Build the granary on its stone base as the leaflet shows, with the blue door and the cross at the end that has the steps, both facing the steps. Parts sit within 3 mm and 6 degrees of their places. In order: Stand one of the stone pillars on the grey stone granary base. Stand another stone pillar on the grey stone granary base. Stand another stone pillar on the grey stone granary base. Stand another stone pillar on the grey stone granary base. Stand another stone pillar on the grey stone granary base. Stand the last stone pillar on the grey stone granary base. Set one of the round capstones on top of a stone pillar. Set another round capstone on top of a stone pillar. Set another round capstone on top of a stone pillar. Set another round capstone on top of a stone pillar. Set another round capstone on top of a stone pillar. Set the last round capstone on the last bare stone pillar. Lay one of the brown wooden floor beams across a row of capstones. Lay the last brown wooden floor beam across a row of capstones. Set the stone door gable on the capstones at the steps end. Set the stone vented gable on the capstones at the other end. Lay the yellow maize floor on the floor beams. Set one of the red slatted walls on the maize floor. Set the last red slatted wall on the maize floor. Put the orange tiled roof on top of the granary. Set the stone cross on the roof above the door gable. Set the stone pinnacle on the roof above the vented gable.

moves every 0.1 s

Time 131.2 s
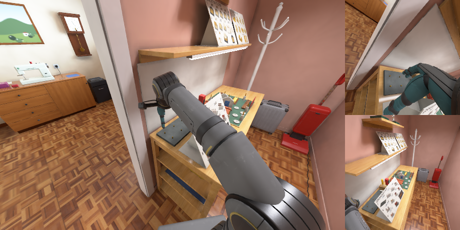C534 R488575352500600500486500599081t513490603i518589604m503590605e533552263 E492534

R501500501
E497511
E489536
E480566
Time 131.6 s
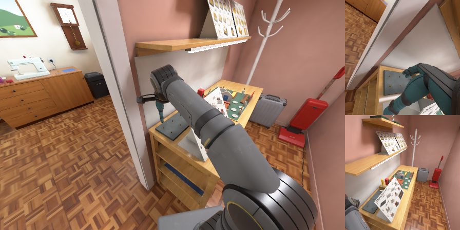C538 R485573352500600500484500599081t513490603i518589604m503590605e532551264 E491538

E474586
E475586
E482562
hold
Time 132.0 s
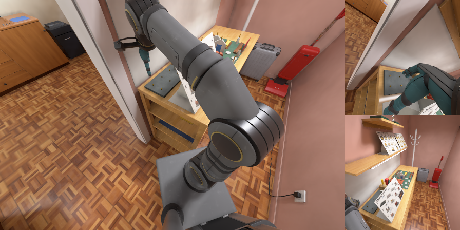C557 R473566354500600500475500597081t513490603i518589604m503590605e529543271 E486556

hold
hold
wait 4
R500497500
R500492500e500492500
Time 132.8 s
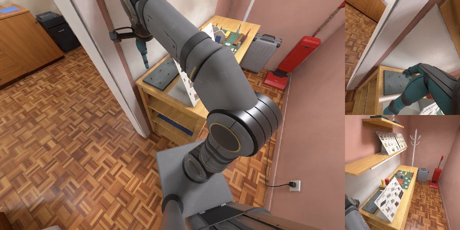C558 R472565355500600500474500597081t513490603i518589604m503590605e528543272 E485558

R500485500e500485500
R501477501e500477500
R501470501e499474501
R501467501e499472502
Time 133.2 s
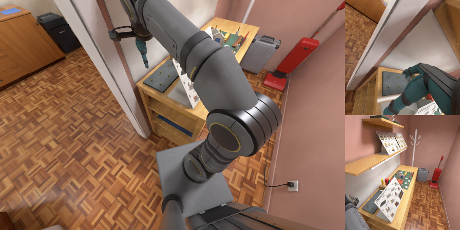C558 R472565354500600500474500597081t513490603i518589604m503590605e528542272 E485558

R501468501e499472501
R500470501e500472501
R500471501e500472500
R500471501e500472500
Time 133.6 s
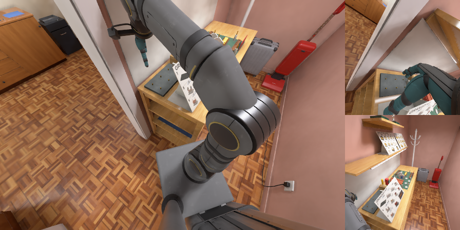C558 R472564355500600500474500597081t513490603i518589604m503590605e528542272 E485558

R501471501e500472500
R501473501e500472500
R501473501e500472499
R501472501e500472500
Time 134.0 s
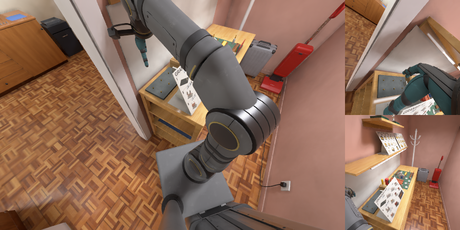C558 R472564355500600500474500597081t513490603i518589604m503590605e528543272 E485558

R501472501e500472500
R501472501e500472500
R500473501e500472500
R500472501e500472500
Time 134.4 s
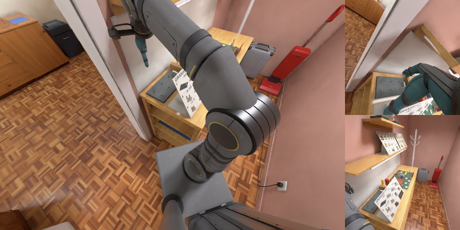C558 R472564355500600500474500597081t513490603i518589604m503590605e528543272 E485558

R500474500e501472499
R501479501e502473498
R501487501e501481498
hold
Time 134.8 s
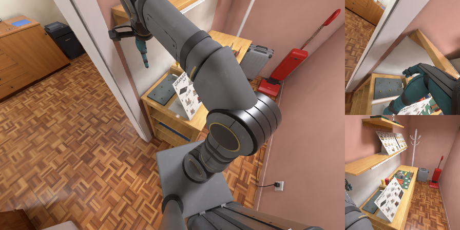C558 R472565355500600500474500597081t513490603i518589604m503590605e528543272 E485558

hold
hold
hold
hold
R511503496500501500500t500504501i500497501m500496500
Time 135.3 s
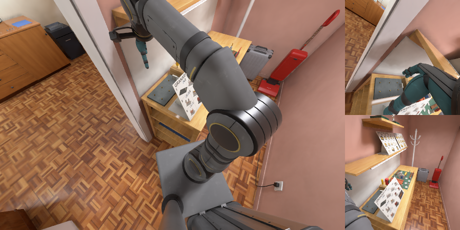C558 R472565355500600500474500597081t513490603i518589604m503590605e528543272 E485558

R522506491500502500500t500509501i500491501m500491500
R538511486500504500500t500511501i500489501m500488500
R550514484500506500500t500513500i500488500m500488500
R561518489499508500500t500511500i500490500m500488500
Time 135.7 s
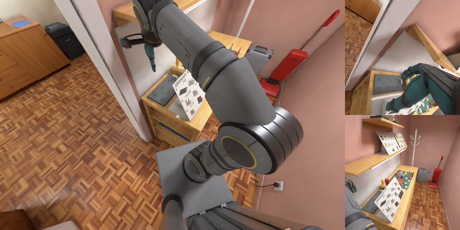C558 R482568351500600500477500597064t513501605i518577606m503578605e533543264 E485558

R566521498499510500500t500511500i500489500m500488500
R567523511499511500500t500506500i500489500m500488500
R564524525500512500500t500505500i500496500m500495500
R559523537500512500500t500504500i500496500m500496500
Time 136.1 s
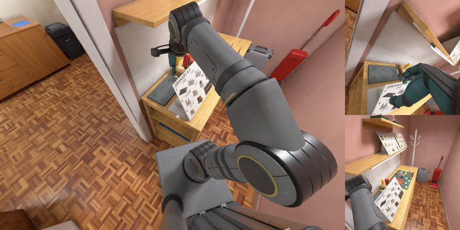C558 R502575353499600500488500599042t513510605i518565606m503565605e538545257 E485558

R554522546500512499500t500504500
R551522551500512499500t500504500
R549521554500512499500t500505499i500496499m500498499
R549521555500512499500t500501500i500499500m500499500
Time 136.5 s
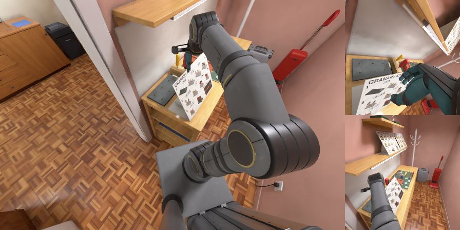C558 R517581365500600500500500600037t513514605i518564606m504563605e535543265 E485558

R547520555500511500500
R546520553501510500500t500499500
R542519550501508500500
R537516543501507499500
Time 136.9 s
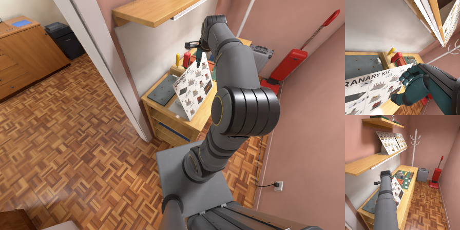C558 R533589384499600499513501599035t513515604i518563606m504563605e530544280 E485558

R529512535501505499500
R519508522
hold
hold
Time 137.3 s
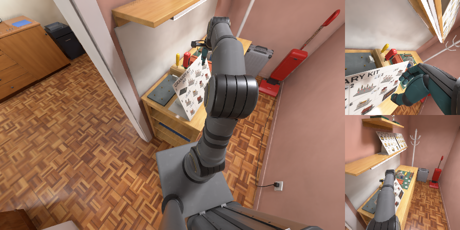C559 R540592392500600499517501599035t513515604i518563606m504563605e528546289 E485558

R501500502
hold
hold
B499497502
B497490509
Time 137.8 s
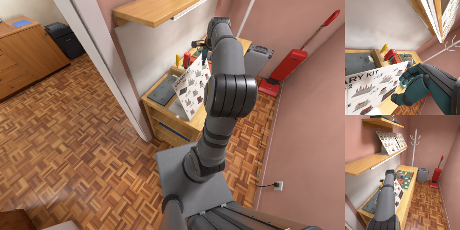C558 R541592393500600500517500599035t513515604i518563606m504563605e529546289 E485558

B494479518
B491468528
B489457537
B487448545
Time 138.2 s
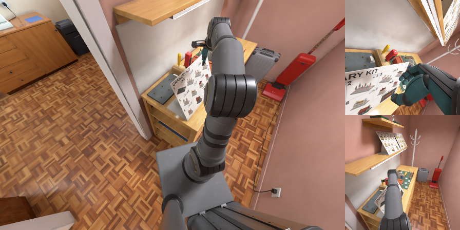C558 R541592393500600500517500599035t513515604i518563606m504563605e529546289 E485558

B486441551
B485437555
B484434557
B484433557
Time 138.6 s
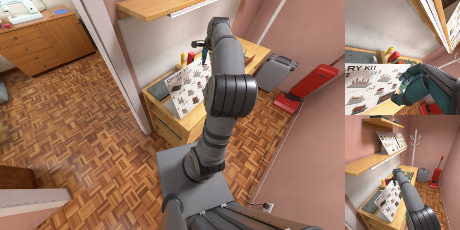C558 R541592393500600500517500599035t513515604i518563606m504563605e528546289 E485558

B484435556
B485439553
B486444548
B488452542
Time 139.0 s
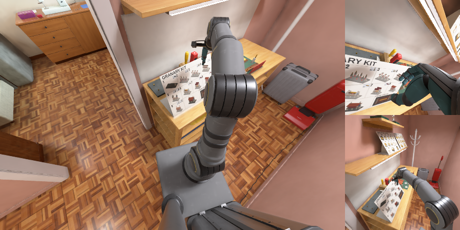C558 R541592393500600500517500599035t513515604i518563606m504563605e528546289 E485558

B490462534
B493472524
B496483514
hold
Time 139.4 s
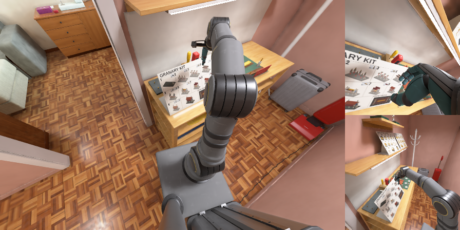C558 R541592393500600500517500599035t513515604i518563606m504563605e528546289 E485558

B500496502
B502491501
B503484503
B504479504
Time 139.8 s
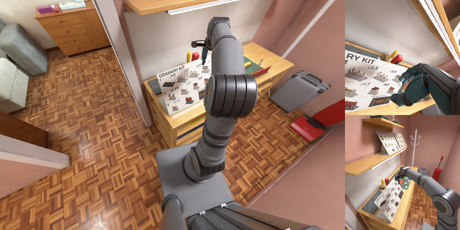C558 R541592393500600500517500599035t513515604i518563606m504563605e529546289 E485558

B505473505
B506467506
B507462508
B508457509
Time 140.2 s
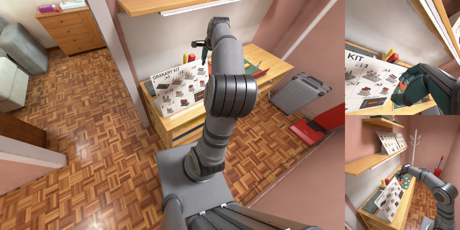C558 R541592393500600500517500599035t513515604i518563606m504563605e529546289 E485558

B509452510
B509448511
B510444511
B511439512
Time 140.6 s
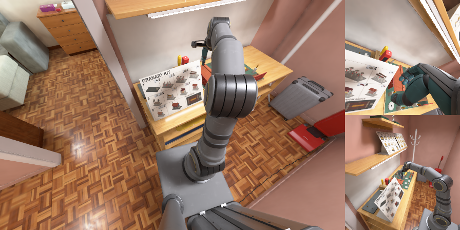C558 R541592393500600500517500599035t513515604i518563606m504563605e529546289 E485558

B512436513
B513433514
B513431514
B513428514
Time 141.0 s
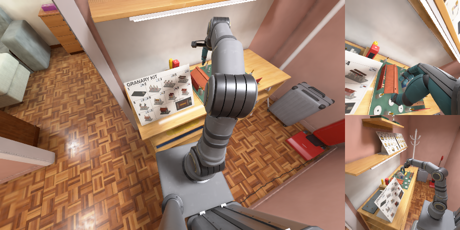C558 R541592393500600500517500599035t513515604i518563606m504563605e529546289 E485558

B514426515
B514425515
B514425515
B514424515
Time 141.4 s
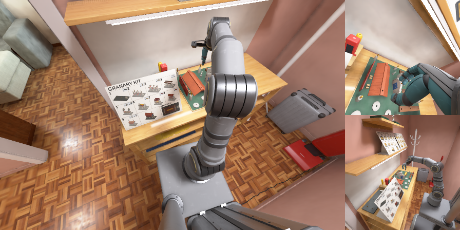C558 R541592393500600500517500599035t513515604i518563606m504563605e528546289 E485558

B515424516
B515425515
B514426515
B513428515
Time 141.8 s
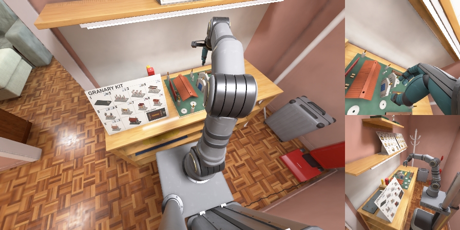C559 R541592393500600500517500599035t513515604i518563606m504563605e528546289 E485558

B513430514
B513432514
B512434513
B512438513
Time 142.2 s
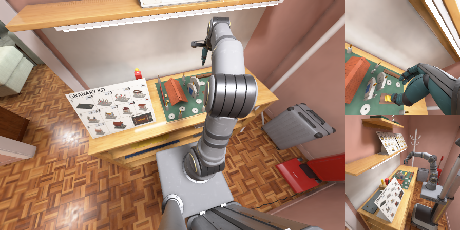C559 R541592393500600500517500599035t513515604i518563606m504563605e531546290 E485558

B511442512
B510446511
B509450510
B508455509
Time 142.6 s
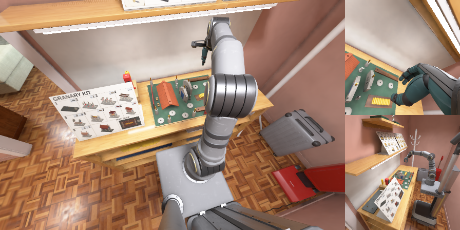C558 R541592393500600500517500599035t513515604i518563606m504563605e528546289 E485558

B507460508
B507465507
B506470506
B504476505
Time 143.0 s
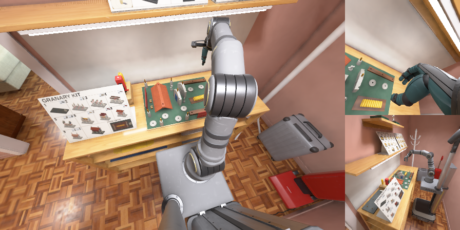C559 R541592393500600500517500599035t513515604i518563606m504563605e528546289 E485558

B503482504
B502488502
B501494501
hold
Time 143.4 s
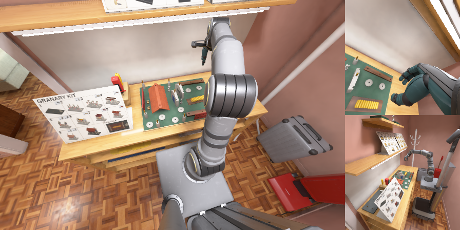C559 R541592393500600500517500599035t513515604i518563606m504563605e528546289 E485558

hold
hold
hold
R507509499
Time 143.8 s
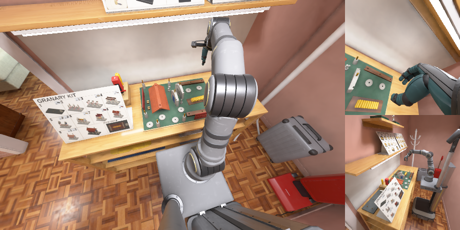C558 R541592393500600500517500599035t513515604i518563606m504563605e528546289 E485558

R514519496
R523533493500501500500
R530543491
R536551490500502500500
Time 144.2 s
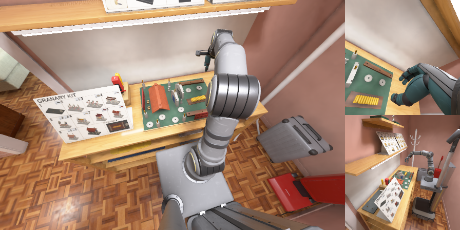C558 R548602391500600500518500598035t513515604i518563606m504563605e529546289 E485558

R539556489500502500500
R541559488500503500500
R542560487500503500500
R542560487500503500500
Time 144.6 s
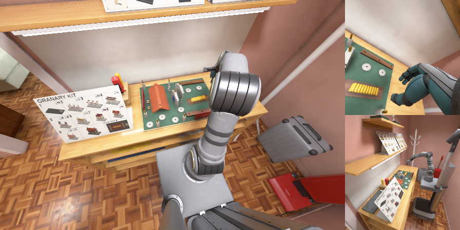C558 R561621387500600500520500598035t513515604i518563606m504563605e532546292 E485558

R541559488500503500500
R537557489
R532553490500502500500
R524545493
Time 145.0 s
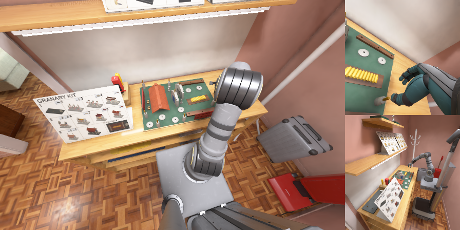C558 R571637384500600500522500597035t513515604i518563606m504563605e537550298 E485558

R515537495
R508526498
R503517499
R501510500
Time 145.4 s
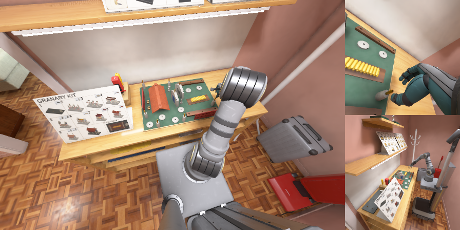C558 R575647383500600500523500597035t513515604i518563606m504563605e543552302 E485558

hold
hold
R500502500
hold
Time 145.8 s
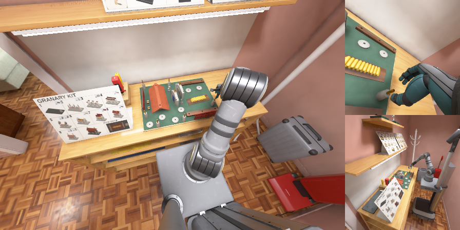C558 R575648383500600500523500597035t513515604i518563606m504563605e544553302 E485558

hold
hold
hold
R500510501500501500500
R501521501
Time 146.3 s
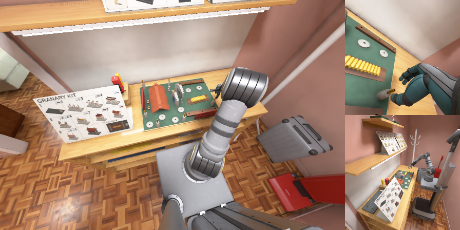C558 R575650383500600500523500597035t513515604i518563606m504563605e544553302 E485558

R502533501
R502538501
R501536500
R500529500
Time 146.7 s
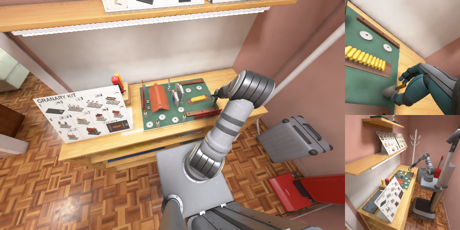C559 R575660383500600500524500597035t513515604i518563606m504563605e552558305 E485558

R500518500
hold
R500503501
hold
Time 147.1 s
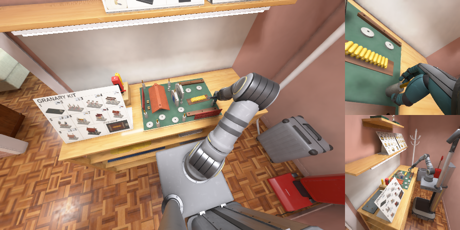C558 R575665383500600500524500597035t513515604i518563606m504563605e557560305 E485558

hold
hold
Rt500505500i500494500m500495500
R500500500500500499500
Ri500494500m500495500
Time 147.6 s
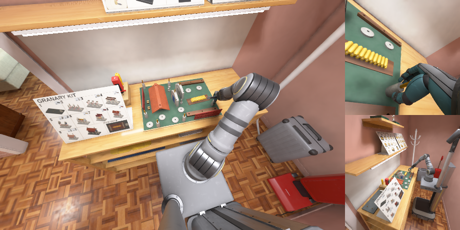C558 R576665383500600500524500597027t513519604i518558606m504559605e557561305 E485558

Rt500504500i500494500m500495500
Rt500503500i500494500m500495500
Rt500503500i500494500m500495500
Rt500504501i500493500m500495500
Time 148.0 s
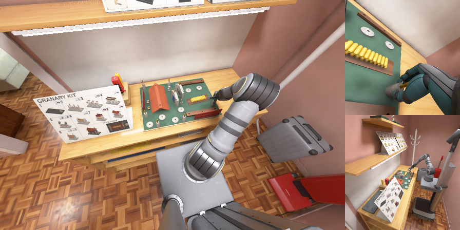C558 R576665383501600500524500597018t513522604i518553606m504553605e557561305 E485558

Rt500499500i500499499m500495500
Rm500495500
Ri500500499m500494500
Rt500508499i500494499m500500499
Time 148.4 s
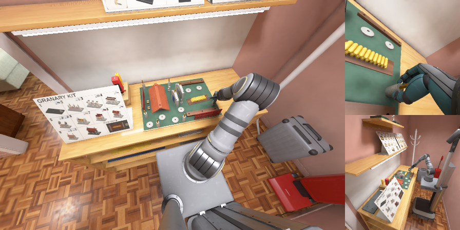C558 R576665383501600500524500597018t513520605i518552605m503548606e557560305 E485558

Rt500513498i500492499m500500499
R499494500t500509499i500494499m500501499
R500483500t500509498m500498499
R492471499500497500500i499493498
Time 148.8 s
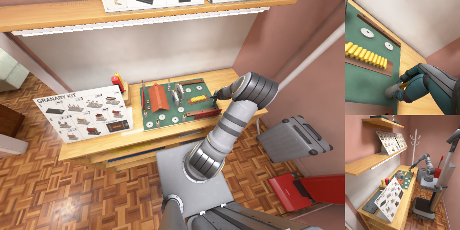C559 R575663383501600500524500597015t512523605i518551606m503551606e556559305 E485558

R480461495500493500500t501509498
R463457491500487500500i499492498
R451458488500482500500
R443462485500478500500t502510497i499492497m500497498
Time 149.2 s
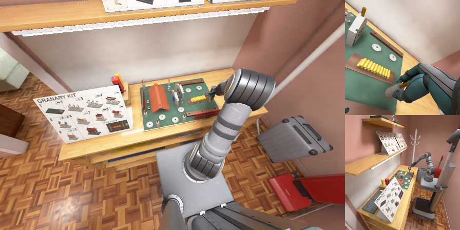C558 R564649380501600500510499600015t512523605i518550606m503550606e545552299 E485558

R440465484500476501500t502511497i499491496m500496498
R440468484499474501500t502513496i499490496
R441470485499474501500t501513497
R442471485499474500500
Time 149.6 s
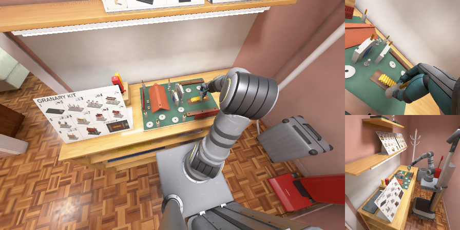C558 R546639375500600500483500598014t513523605i518550606m503549605e538546290 E485558

R442471485499474500500
R441471485499474500500
R440470485500474500500
R439469484500474500500
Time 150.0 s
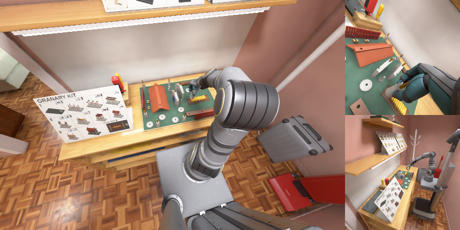C558 R529631371501600500459500591014t513523605i518550606m503549605e533544282 E485558

R438469484500476500500
R441470485499479500500
R447474487499483501500
R460480490499488501500
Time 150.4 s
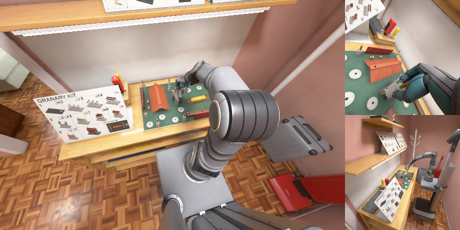C558 R509621365501600500437500578014t513523605i518550606m503549605e529543275 E485558

R476488494
Rt500509498i500493498m501499500
hold
R500499501500499500500
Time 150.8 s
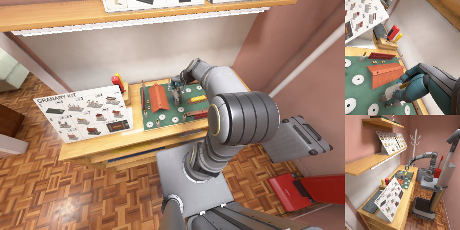C558 R504618364500600500434500575015t512523605i518550606m504550605e528543274 E485558

Rt501509498i499492497
hold
hold
hold
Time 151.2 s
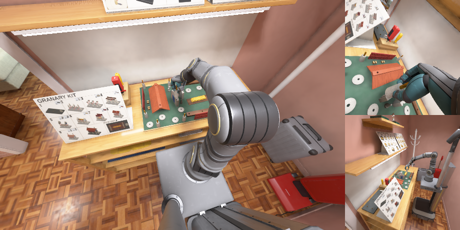C558 R504618364500600500434500575015t512523605i518550606m504550606e528543274 E485558

hold
hold
R501500501
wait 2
B500501500
B500505500
B500511500
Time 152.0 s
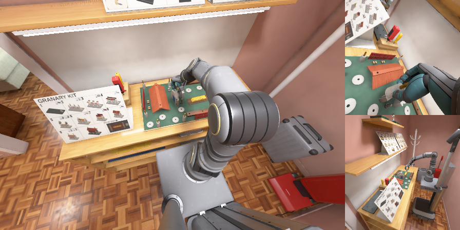C559 R504618364500600500434500575015t512523605i518550606m504550606e528543274 E485558

B500518500
B500525499
B500530499
B500536499
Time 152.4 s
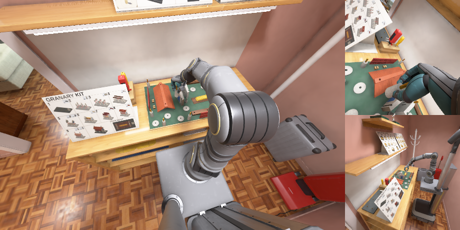C558 R505618364500600500434500575015t512523605i518550606m504550606e530543275 E485558

B500541499
B500547499
B500552499
B500556498
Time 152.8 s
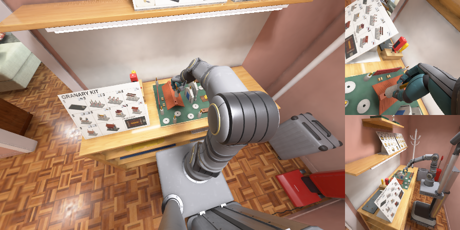C558 R505618364500600500434500575015t512523605i518550606m504550606e531543275 E485558

B500560498
Rt502509498 B500564498
B500568499
B500571499
